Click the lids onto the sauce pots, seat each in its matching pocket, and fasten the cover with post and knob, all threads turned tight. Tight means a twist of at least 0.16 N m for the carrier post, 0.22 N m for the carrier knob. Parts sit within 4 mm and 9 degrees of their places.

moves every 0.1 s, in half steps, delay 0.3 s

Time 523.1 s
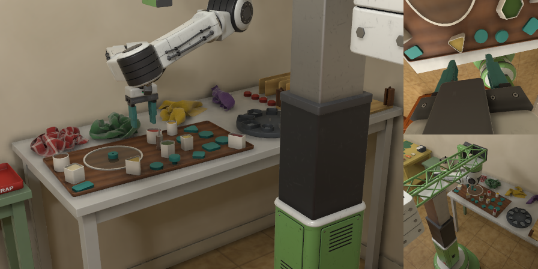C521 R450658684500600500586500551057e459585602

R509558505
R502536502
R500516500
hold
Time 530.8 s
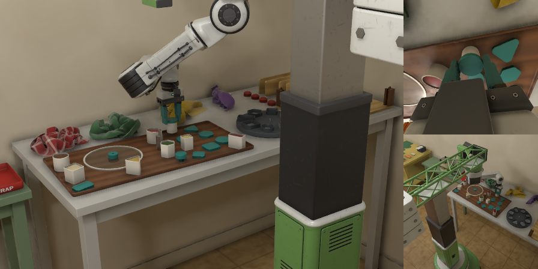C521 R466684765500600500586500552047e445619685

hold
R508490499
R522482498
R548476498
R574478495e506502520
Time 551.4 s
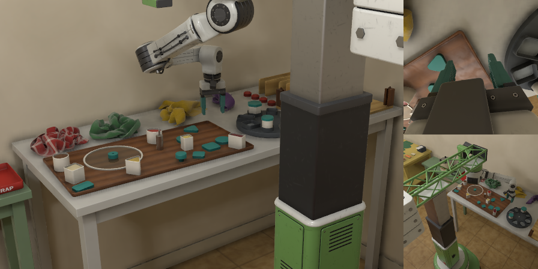C521 R504683783500600501598500522066e454609718

R460528480500496502500
R481518492
R494508499
hold
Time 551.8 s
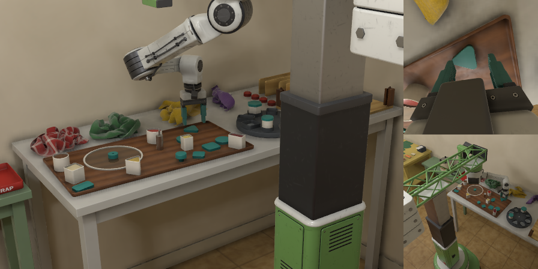C521 R486690774500600500596500527066e447611705

hold
R500506500
R500514500
R500516500
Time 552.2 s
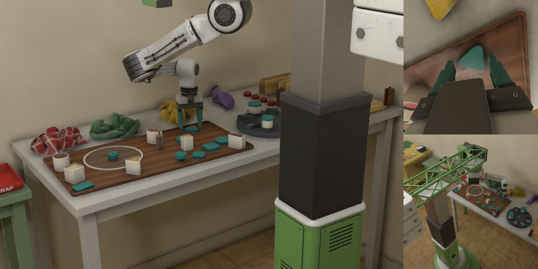C521 R484693773500600500596500528066e447612703

R500514500500500500477
R500510500
hold
hold
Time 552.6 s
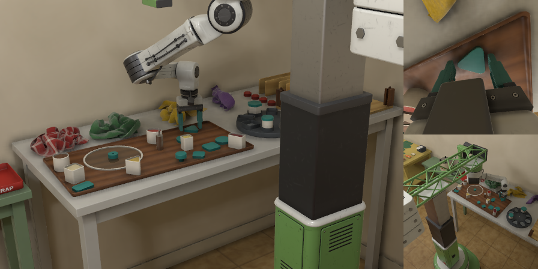C521 R484695773500600500596500528066e447613703

hold
hold
hold
hold
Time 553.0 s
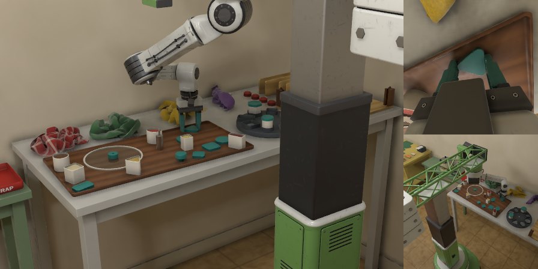C521 R484696773500600500596500528054e448613703

R500488498
R498472496
R493446485
R485428469e465462471
R473426444500502500500
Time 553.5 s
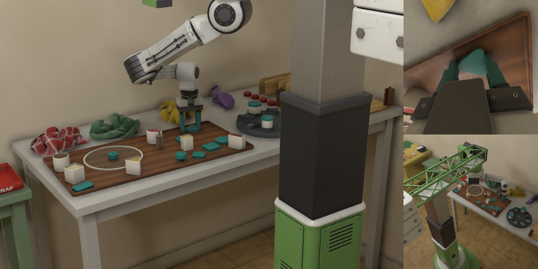C521 R484695773500600500596500528053e447613703

R465436425
R458450409498504498500
R455464404498504498500e467468403
R453476402498504500500e473468396
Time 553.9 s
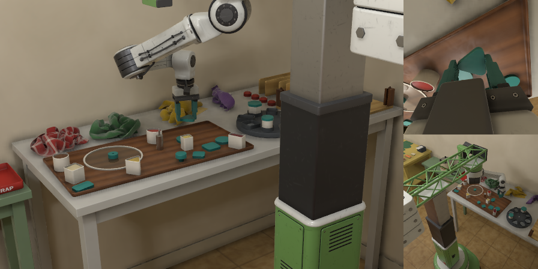C521 R479681765499600501596500527053e441606696

R453484400498504500500e482470391
R453488398498506500500e490470386
R451490398e498468384
R453492398500504500500e504462385
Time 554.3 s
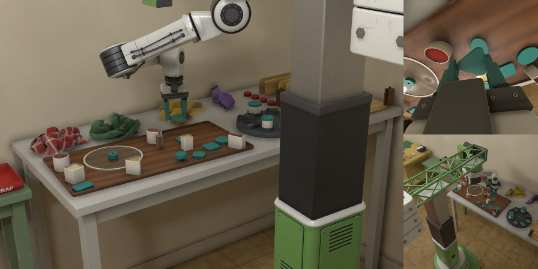C521 R471674747500600500597500525053e434600675

R453492398500504500500
R451492398500504500500
R451492400500504500500
R453494400498504500500
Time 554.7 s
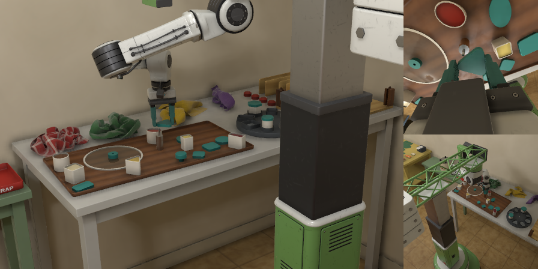C521 R460672723500600500598500521053e433593651

R453498400498504500500
R451504400500504500500
R453514400500504500500
R458528411500504500500e541476440
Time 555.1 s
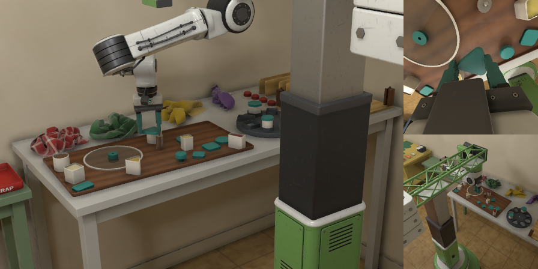C521 R451671705500600500598500519053e439584627

R465538429e532492459
R478538456500502500500
R492532481
R498518496
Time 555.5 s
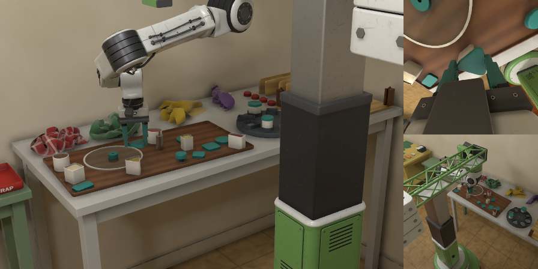C521 R440675682500600500599500515053e448578611

hold
R500500500
hold
hold
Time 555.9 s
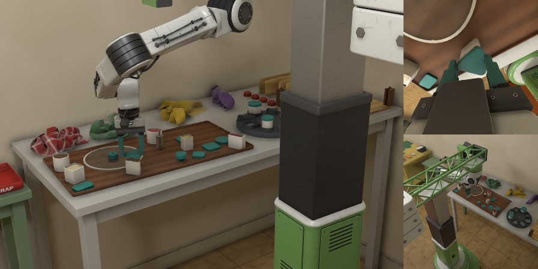C521 R438680678500600500599500515053e451580608

R500508500
R500518500500498500500
R500522500
R502522500
R500522500
R500522500
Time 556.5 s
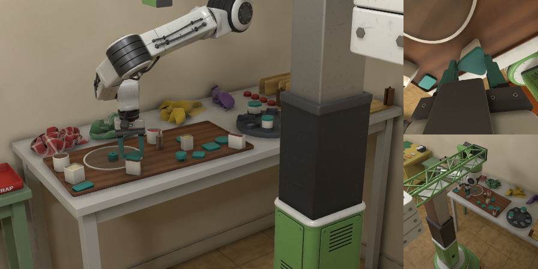C521 R438682678500600500599500515053e451581608

R500522500
R500528500
hold
hold
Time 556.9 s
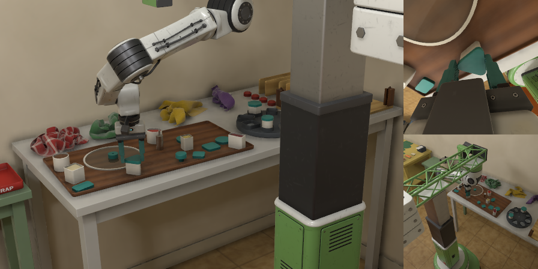C521 R438686678500600500599500516053e451584609

R500520500
R500510500
R500496500
R500480500
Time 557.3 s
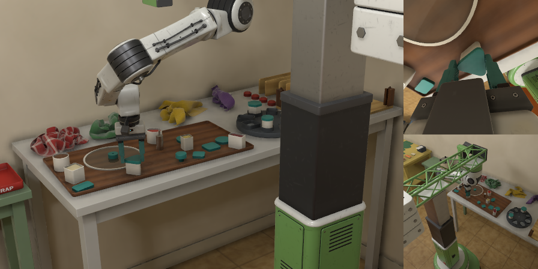C521 R438686678500600501599500516054e451584609

R500472500
R500476500
R500488500
hold
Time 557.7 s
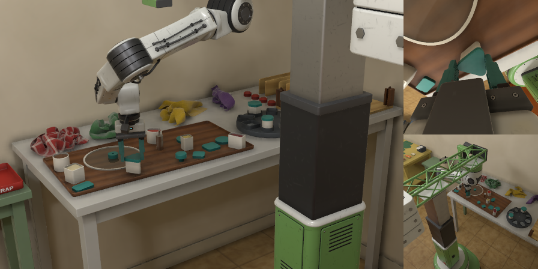C521 R438684678500600500599500516053e452583608

R502498500
hold
hold
hold
R506490503500502500500
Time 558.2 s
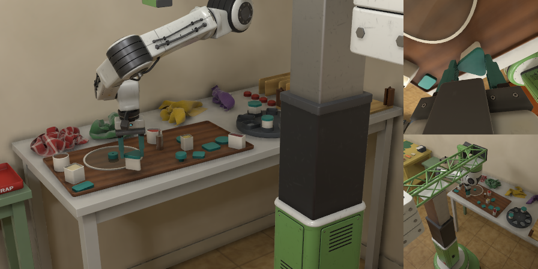C521 R438682678500600500599500516053e452581608

R519480512500504500500
R545474528500510500500
R568474544500516500500
R585476555500520500500
R594480560500522500500
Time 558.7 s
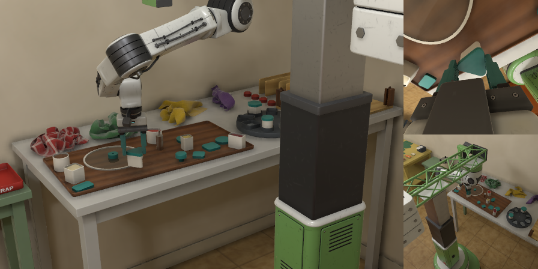C521 R441679680500600500599500514053e451580608

R598484561500524498500e460526566
R598486561500524498500
R598488561500524500500
R598488561500524500500
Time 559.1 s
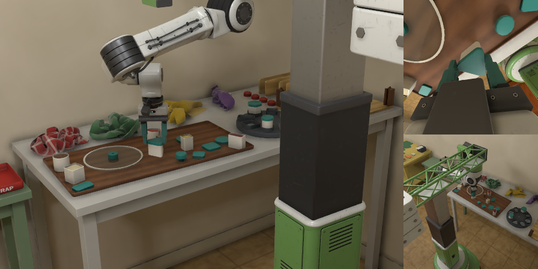C521 R459674691500600500600500499053e446583615

R598488561500524500500
R598488561500524500500
R598488561500522500500
R598488563500522498500
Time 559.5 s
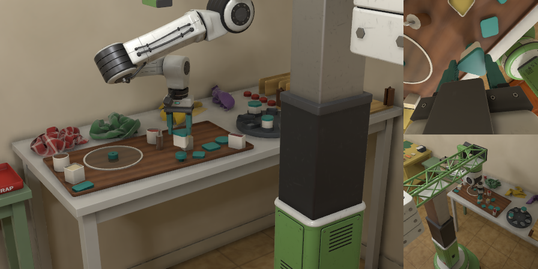C521 R480672704500600500598500481053e438592633

R600488561500524498500
R600490561500524500500
R598490561500524500500
R598488561500524500500
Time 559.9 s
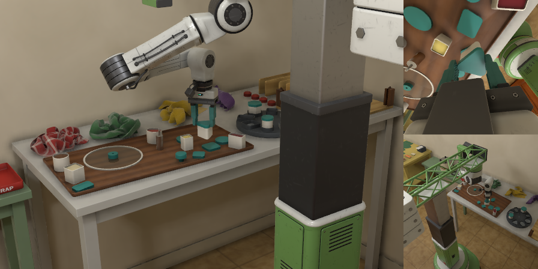C521 R500670718500600500594500465053e436605660

R598488561502522500500e556510650
R598490561502522500500e561496647
R598490561502524500500e572496632
R600488561500524498500e576480626
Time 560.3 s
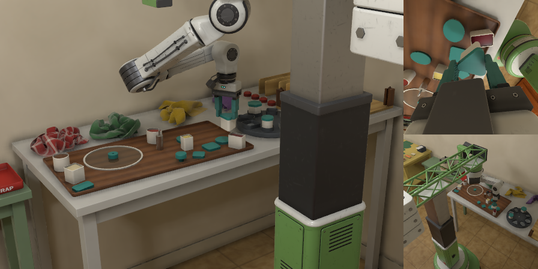C521 R521667730500600499586500449053e445616691

R598488561500524498500e579472615
R598488563502524500500e585478601
R598488561502524500500e592486584
R598488561502524498500e593482574
